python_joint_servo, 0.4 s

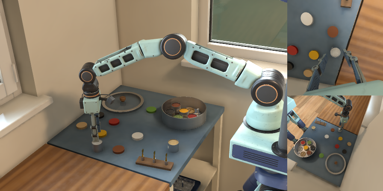R joints -10 64 18 52 -18 66 -6, 667 204 90, 0 -1 -100, -53 85 0, 62. Torso joints 380. Base. Camera -254 1245 990, 48 -74 -47, -85 -52 -5
arm.servo_j([-0.177, 1.123, 0.317, 0.903, -0.318, 1.156, -0.105])
arm.gripper.move(0.062)
torso.move(0.380)
base.move(0.000, 0.000, 0.000)

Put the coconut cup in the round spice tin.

arm.servo_j([-0.179, 1.131, 0.316, 0.906, -0.319, 1.140, -0.103])
